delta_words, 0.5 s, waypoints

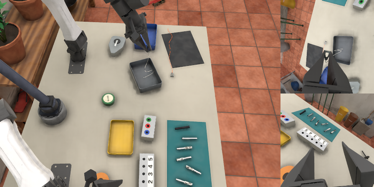R -47 729 151, 86 42 28, 48 -50 -72, 75. L 25 643 620, 51 85 -13, -86 50 -12, 13. Camera 853, 0 83 55, 100 0 0

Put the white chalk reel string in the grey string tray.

R right 0 L right 4 down 126 away 2 tipaway 4 ccw 1 close 10
